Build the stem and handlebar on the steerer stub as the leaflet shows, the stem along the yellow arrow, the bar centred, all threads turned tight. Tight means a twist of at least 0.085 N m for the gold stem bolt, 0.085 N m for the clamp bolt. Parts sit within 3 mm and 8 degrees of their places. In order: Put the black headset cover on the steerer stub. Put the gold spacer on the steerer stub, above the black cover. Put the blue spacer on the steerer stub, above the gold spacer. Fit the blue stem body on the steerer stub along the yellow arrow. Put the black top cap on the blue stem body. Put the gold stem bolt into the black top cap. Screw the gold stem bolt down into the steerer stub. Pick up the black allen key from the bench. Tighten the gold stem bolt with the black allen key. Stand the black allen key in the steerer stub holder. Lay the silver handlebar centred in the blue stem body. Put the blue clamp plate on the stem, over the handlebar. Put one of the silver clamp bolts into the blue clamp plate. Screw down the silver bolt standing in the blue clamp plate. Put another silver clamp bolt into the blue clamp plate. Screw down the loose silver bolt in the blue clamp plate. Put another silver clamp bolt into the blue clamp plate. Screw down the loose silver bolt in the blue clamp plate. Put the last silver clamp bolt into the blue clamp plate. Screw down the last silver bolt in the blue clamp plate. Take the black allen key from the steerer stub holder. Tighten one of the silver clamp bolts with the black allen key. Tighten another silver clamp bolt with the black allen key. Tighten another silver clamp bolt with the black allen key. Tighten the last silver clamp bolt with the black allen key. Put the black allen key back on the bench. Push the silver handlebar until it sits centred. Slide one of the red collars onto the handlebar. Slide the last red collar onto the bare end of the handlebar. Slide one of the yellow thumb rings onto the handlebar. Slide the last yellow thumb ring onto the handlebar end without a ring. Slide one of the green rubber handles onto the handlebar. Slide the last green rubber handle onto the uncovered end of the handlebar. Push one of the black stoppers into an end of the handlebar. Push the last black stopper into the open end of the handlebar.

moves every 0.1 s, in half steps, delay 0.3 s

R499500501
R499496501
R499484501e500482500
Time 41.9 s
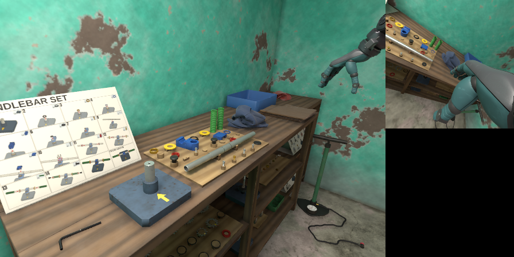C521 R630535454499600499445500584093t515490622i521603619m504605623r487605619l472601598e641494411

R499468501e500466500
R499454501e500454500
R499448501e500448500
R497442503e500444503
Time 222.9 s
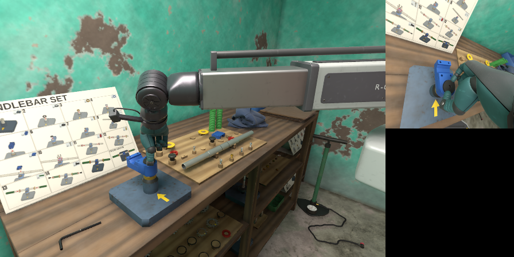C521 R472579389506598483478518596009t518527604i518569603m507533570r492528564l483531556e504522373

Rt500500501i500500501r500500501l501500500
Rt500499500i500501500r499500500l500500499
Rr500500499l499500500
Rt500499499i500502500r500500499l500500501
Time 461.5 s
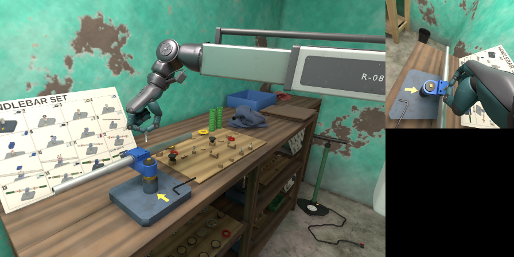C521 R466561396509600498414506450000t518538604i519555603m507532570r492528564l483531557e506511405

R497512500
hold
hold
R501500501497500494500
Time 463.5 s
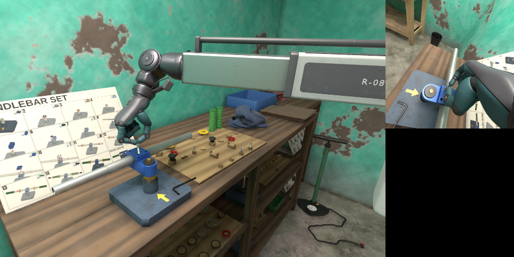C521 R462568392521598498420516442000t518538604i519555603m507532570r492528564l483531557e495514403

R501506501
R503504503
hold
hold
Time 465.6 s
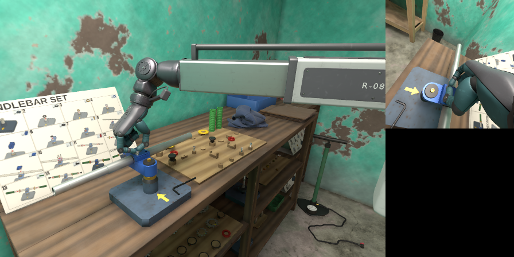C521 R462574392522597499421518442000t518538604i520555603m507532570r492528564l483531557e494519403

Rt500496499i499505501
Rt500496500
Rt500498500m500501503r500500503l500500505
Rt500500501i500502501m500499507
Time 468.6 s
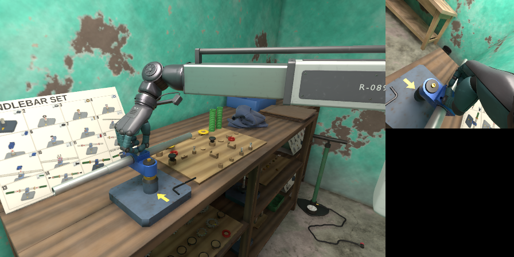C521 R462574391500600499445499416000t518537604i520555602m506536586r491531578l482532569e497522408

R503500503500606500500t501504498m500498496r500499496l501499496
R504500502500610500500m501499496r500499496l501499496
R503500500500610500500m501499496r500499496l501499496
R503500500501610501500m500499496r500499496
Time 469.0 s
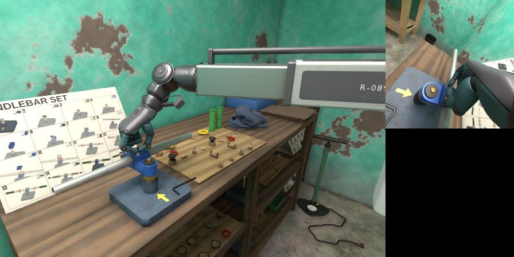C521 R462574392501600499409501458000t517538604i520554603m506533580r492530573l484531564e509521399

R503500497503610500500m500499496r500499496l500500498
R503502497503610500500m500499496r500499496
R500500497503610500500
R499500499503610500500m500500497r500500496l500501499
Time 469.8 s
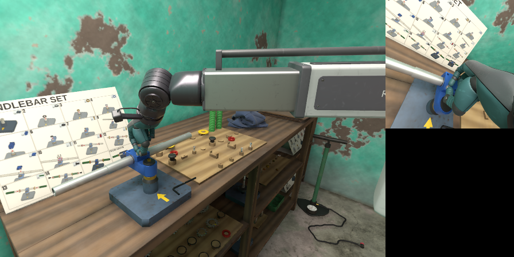C521 R464574391500600498467502594000t517538604i520555603m507532572r492528566l483530557e502521365

R497500500502610496500
R496500501500604497500t501503499i500496498
R497500503500564497500t500501499i500499499r500500499
R498500504500522497500t500499500i501500500m500500501r500500501l500500501
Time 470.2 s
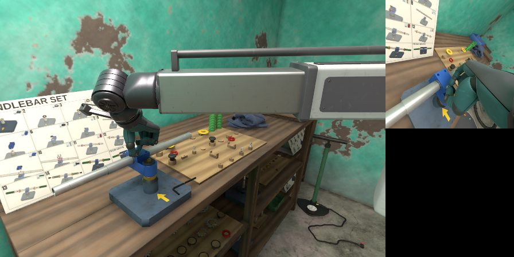C521 R464574391500600499548501588000t517538604i520555603m507532570r492528565l483531557e479522363

Ri500501500
Rt500498500i500501500
R501500501t500498500i500502500r500500499
Rt500496501i499505501m500500505r500500503l500500504
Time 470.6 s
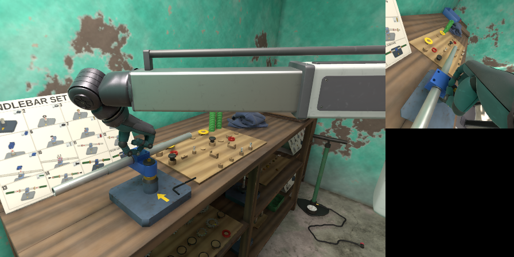C521 R463574391501600500571500571000t517538604i520555603m507532571r492528566l483531557e471522366

Ri499505501m500502510r499501505
Rt501498500m500502511r499501505l499500509
Rm499503509r500501504l500500505
R500500503500492500500m499502506r500501503
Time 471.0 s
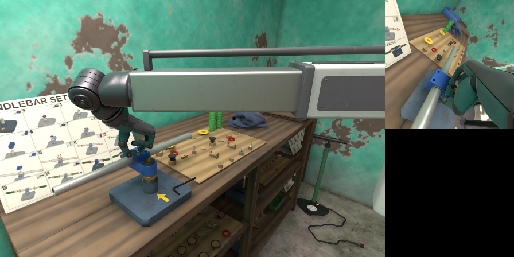C521 R464574391501600499571500571000t517534604i519560604m507533575r492528569l483531560e471522366

R501500504499454501500t500501500r500501503l500501502
R501500504499414501500m500501503r500501503l500501502
R503498503500394500500r500501503l500501502
R503498503500390500500r499501503l500501505
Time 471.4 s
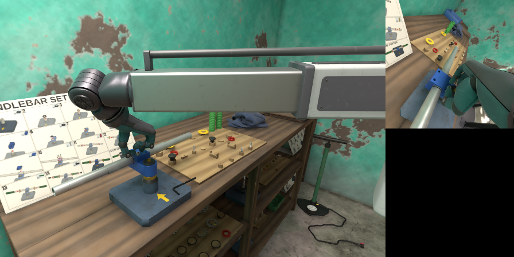C521 R463574391501600499559500580000t518533604i519561604m506535585r492530574l482531565e475522365

R501498504500390503500
R501498504500390503500l500501502
R500500503500388503500l500500502
R498500504498390504500
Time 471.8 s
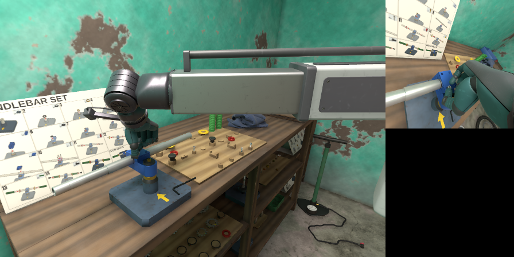C521 R464574392502600499482502598000t517534604i519561604m506536586r491531578l482532569e496521363

R498498504497390503500
R500496506497390503500
R500496506498390504500
R497498506498390504500
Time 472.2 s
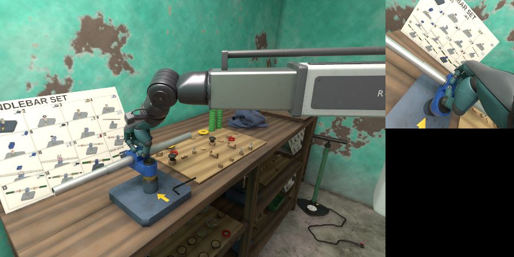C521 R463575391503600499415503552000t517534604i519561604m506536587r491531579l482532570e512521376

R496498504497390503500
R497498503496390501500
R499498501496390501500
R499498501496396501500
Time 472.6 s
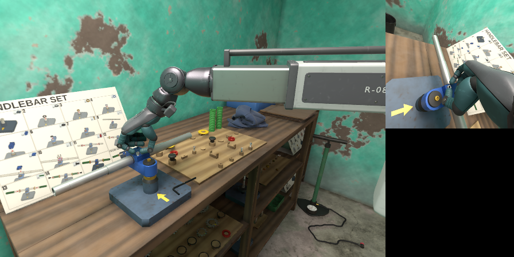C521 R463574392502600501404502472000t517534604i519561604m506536587r491531579l482532570e511522395

R499496501496436501500
R498496504496478498500
hold
hold
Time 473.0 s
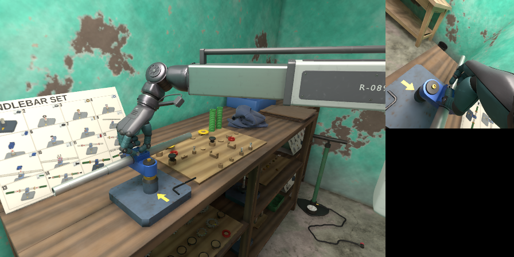C521 R462574391500600500441500419000t517534604i519561604m506536587r491531579l482532570e500522406

R501500501500500500500t500502500i500498500
Rt500505500i500495499
hold
Ri500495499
Rt500498500i501495499
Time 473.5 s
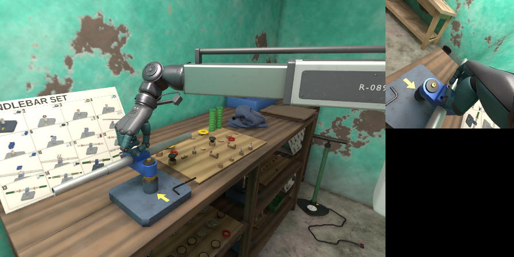C521 R462574391501600499445499417000t517535604i519560604m506536587r491531579l482532570e497522408

Rt500499499i500499499
Rt501502497i501498498m500499497r501499496l501500498
Rt501505497i501496497m500498496l502499496
R501500501500508500500m500498496
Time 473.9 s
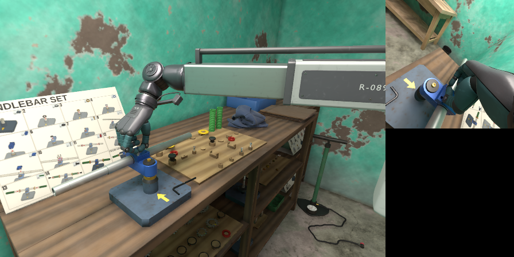C521 R462574391501600499445499417000t517538605i519555603m506536587r491531579l482532570e497522408

R501500501500546500500m500498496r500499496l502499496
R503500503500588500500m500498496r500499496l501499496
R504500502500606500500m500499496r500499496l501499496
R504500502500610500500t500504498m500499496r500499496l501499496
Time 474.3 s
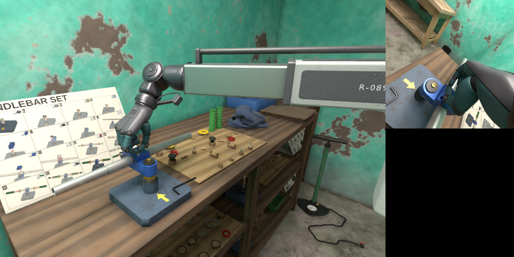C521 R462574392501600499439500421000t518538604i520555603m506534583r492530575l483531566e501522406

R504500502501610501500m500499496r500499496l501500497
R503500500501610501500m501499496r500499496
R501500499501610501500m501499496r500499496l500501498
R501502499503610500500
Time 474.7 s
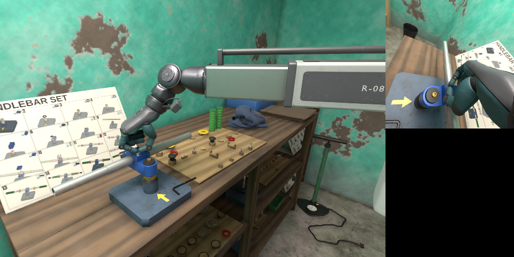C521 R463574392502600498401502488000t518538604i520555603m506533578r492529571l484530561e514521390

R501502499503610500500m500500497r500500496l500501499
R500500500501610499500
R499500499501610499500m500500498r500500497l500501499
R499500499503610497500m500501498r500500497l500500499
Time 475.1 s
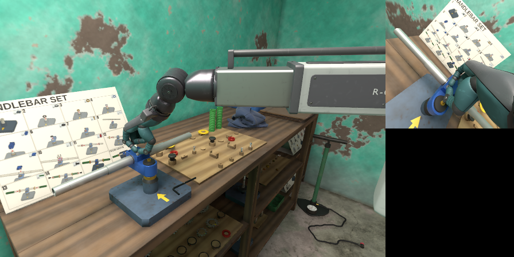C521 R464574392501600498424502565000t517538604i520555603m507532574r492528567l484530558e510521371

R497502500503610497500
R497502500501612499500
R497500500500612497500
R497500503500602497500t501503498i500496498
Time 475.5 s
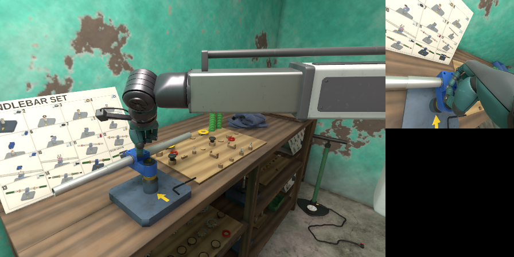C521 R464574391501600498497502600000t517538604i520555603m507532571r492528565l483531557e490522362

R497500503500564497500t500501499i500499499
Rt500499500i500501500r500500501
Rr500500501
Rt500498500i500501500r500500499
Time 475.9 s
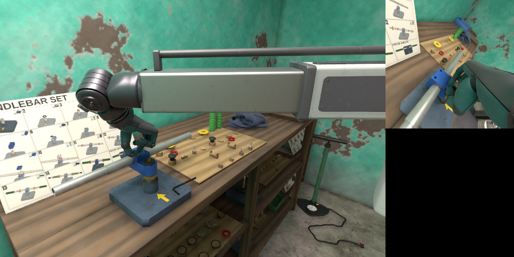C521 R464574391500600500568500574000t516538604i519555603m507533570r492528564l483531556e472522366

Rt500497500i499504501m500500505r500500503l500500503
Rt501496501i499506501m500501505r499501506l499500508
Rt501498500m499502511l499500506
Rt501499500m499502507l500501509
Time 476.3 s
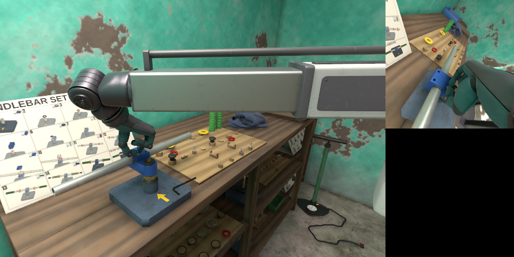C521 R463574391501600499571500571000t516537604i519556603m507533570r492528565l483531556e471522366

Rm499502506r500502505l500501506
R501500501500494500500m500501503r500502506l500502505
R503500503500454500500m500501503r500501503l500502504
R503500506499412501500m500501503r500501502l500501502
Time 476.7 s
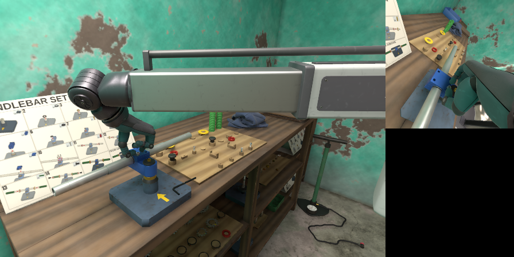C521 R463574391501600499571500571000t517534604i519562604m506534580r492529572l482531565e471522367

R504498504499394501500m500501503l500500502
R503498503501390501500
R501500504501390501500m500501502
R503500506500390503500l500500501
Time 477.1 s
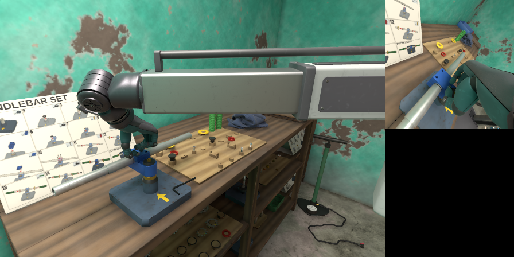C521 R464575391501600499543501590000t518534604i519562604m506535583r492531577l482532569e480522363

R500498506498390504500
R500498506498390504500m500500501
R498498507500390503500
R498498507499390501500
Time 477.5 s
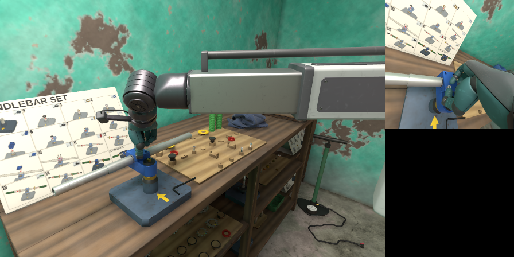C521 R464575392502600499453502588000t518534604i519562604m506537586r492532578l482532570e506522368

R496498507497390503500
R496496507496390504500
R496496504497390503500
R493498501497390503500
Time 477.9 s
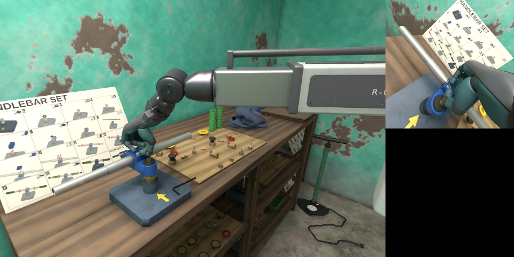C521 R463575392503600500403503524000t518534604i519562604m507536587r492532578l482532570e514522385

R493498501496388501500
R496498501496396501500
R496496501496436501500
R499498501497478500500
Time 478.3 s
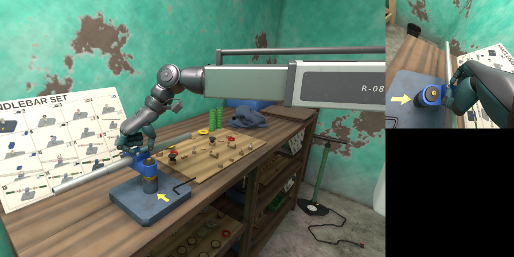C521 R462574392501600501417501444000t518534604i519562604m507536587r492532578l482532570e504522404

R501498501499496499500
hold
hold
R504500502
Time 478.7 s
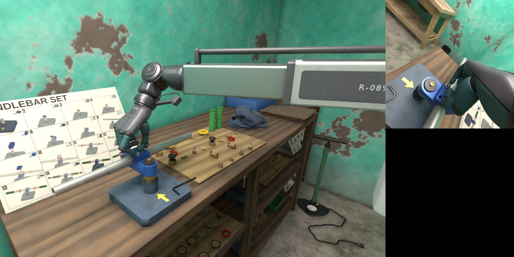C521 R461574392500600499445499417000t518534604i519562604m507536587r492532578l482532570e497522408

R507500499t500502500i500499500
Rt500505500i501496499
hold
R501498501i500496499
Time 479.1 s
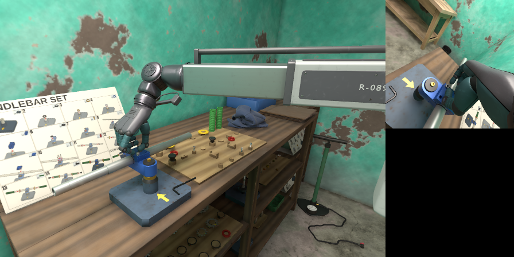C521 R462574392500600499445499417000t518534604i519562604m507536587r492532578l482532570e497522408

Rt500498500i500496499
Rt500497500i500496500
Ri501496500
Rt500501499i500499500
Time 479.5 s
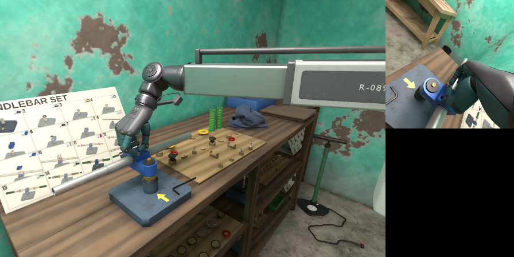C521 R462574392500600499445499417000t518538604i519558603m507536587r492532578l482532570e498522408

R500500503499508499500t500505498i500498498m500499497r500499498l501500498
R501500504499546499500t501507497i501497497m500498496r500499496l502499496
R504500504501588499500i501496498m500498496
R506500503503606500500m500498496r500499496l502499496
